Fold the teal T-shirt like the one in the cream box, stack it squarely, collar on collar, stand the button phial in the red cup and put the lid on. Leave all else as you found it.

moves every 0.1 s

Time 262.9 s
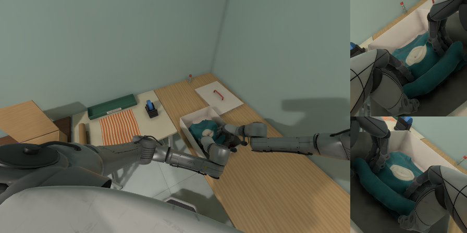C552 R574690352490599496433496574039t514524634i525578635m507581635r489578632e624578282 L547690337509599506531503405039t514476634i525422636m507420635r489421631e463629306 E518552

R499497498 L499497498
R499497499 Lm500501500
R499497499m500499500 L499498499
L499498499
R499498498 L499498499
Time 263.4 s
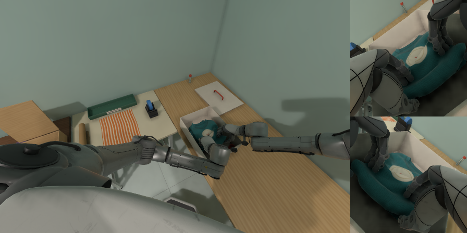C552 R575689352490599496433496574037t514524634i525578635m506578635r489578632e625577282 L547689336509599506531503405038t514476634i525422636m506422635r489421631e463629306 E518552

hold
hold
hold
R498499499499500499500 L499499499499500500500
R498499499498500498500 L499499499498500500500
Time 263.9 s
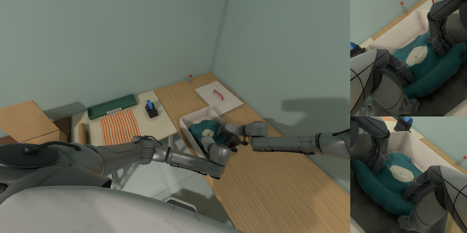C552 R574689352490599495433497574037t514524634i525578635m506578635r489578632e624577283 L547689336509599505531502405038t514476634i525422636m506422635r489421631e463629306 E518552

R499500498498500497500 L500499499497500499500
R499500498497500497500 L500500499496500498500
R499499497496500497500 L500500498495500498500
R500499497496500496500 L499499497495500498500
R500499496496500496500 L500499497495500498500e499497504
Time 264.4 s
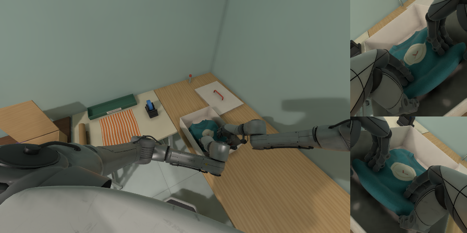C552 R575689350496599489433506574037t514524634i525578635m506578635r489578632e622572287 L548689335512599497531494405038t514476634i525422636m506422635r489421631e462629306 E518552

R500499496496500496500 L500499496495500498500
R500498496496500496500 L501498496496500499500
R500498495496500497500 L501498496496500499500
R500498495497500497500 L501498496496500498500
R500497496497500497500 L500499496496500498500
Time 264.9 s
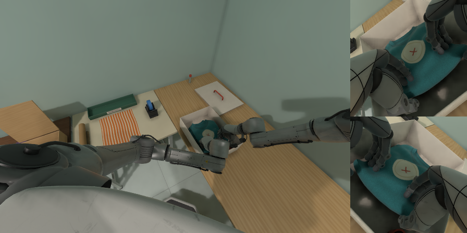C552 R576689349501599483434514574037t514524634i525578635m506578635r489578632e618567292 L549689333514599490531486406038t514476634i525422636m506422635r489421631e462629306 E518552

R500498496 L500498497497500499500
R499498497499500498500
R500499497499500499500 L499499498499500500500
hold
L499499499
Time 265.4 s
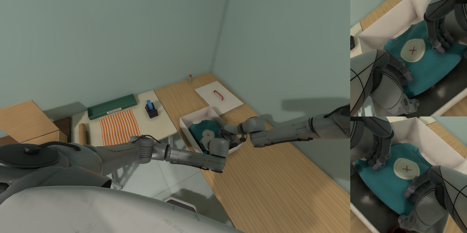C552 R577689347503598480434517573037t514524634i525578635m506578635r489578632e617564294 L550689332515598487531483406038t514476634i525422636m506422635r489421631e461629306 E518552

R498499499
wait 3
R499498499 L499498499
R499496498 L499496499
R499494498 L499495499
R498492499 L499493499
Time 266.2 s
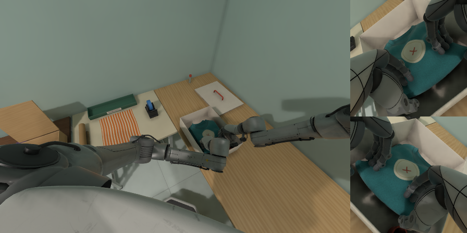C552 R577687347503598480434517573037t514524634i525578635m506578635r489578632e617563294 L550687332515598487531483406038t514476634i525422636m506422635r489421631e461629306 E518552

R499489499 L499489499
R500484500501500501500 L498484499502500500500
R500478500502500502500 L497478499503500501500
R501472500503500502500 L497472499503500501500e501494509
R502469500503500502500 L496469499504500501500
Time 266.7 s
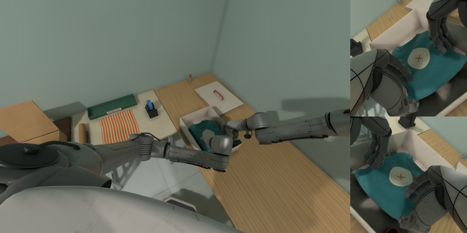C552 R577676348501599484434513574037t514524634i525578635m506578635r489578632e622557291 L549676332514599491531487406038t514476634i525422636m506422635r489421631e461628308 E518552

R502469501503500503500 L495469500504500502500
R502471500503500503500 L493471500504500502500
R503473499503500503500 L492473501504500501500
R503475498502500503500 L492475501504500501500e499493509
R503477499502500503500 L491478502503500502500
